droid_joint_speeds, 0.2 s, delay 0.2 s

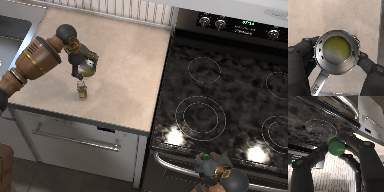R joints 44 -11 75 23 -98 -156, 712 -21 229, 26 54 -80, -96 22 -16, 32, tips 0 -23 144, 23 11 146, 0 26 145, -23 10 146. L joints 24 52 77 53 -93 21, 566 589 156, 22 -5 -97, -84 -51 -17, 68, tips 0 44 145, 23 -37 146, 0 -41 146, -23 -35 146. Torso joints 907. Camera 231 -220 1306, 34 42 -84, 83 -55 7

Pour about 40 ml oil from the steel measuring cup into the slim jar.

[0.01, 0.00, -0.03, 0.00, 0.01, 0.00, 0.86, 0.000, 0.000, 0.000, 0.000, 0.000, 0.000, 0.000, 0.000, 0.000, 0.000, 0.000, 0.000, -0.02, -0.38, -0.15, 0.01, 0.36, 0.49, 0.58, 0.000, 0.000, 0.000, 0.000, 0.000, 0.000, 0.000, 0.000, 0.000, 0.000, 0.000, 0.000, 0.000]
